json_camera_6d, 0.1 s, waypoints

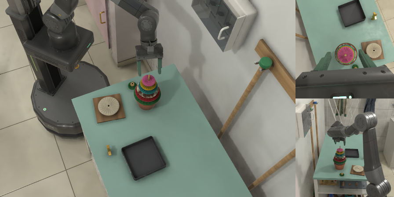R 8 -116 1421, 3 83 56, -98 12 -13, 76. Base. Camera 1454, 5 -49 -87
{"arm": {"position": [0.008, -0.116, 1.421], "rotation": [0.173, 0.545, -0.820, -0.984, 0.120, -0.128], "gripper": 0.076}, "base": [0.000, 0.000, 0.000]}

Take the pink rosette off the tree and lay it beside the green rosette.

{"arm": {"position": [0.008, -0.114, 1.425], "rotation": [0.173, 0.544, -0.821, -0.984, 0.121, -0.127], "gripper": 0.076}, "base": [0.000, 0.000, 0.000]}
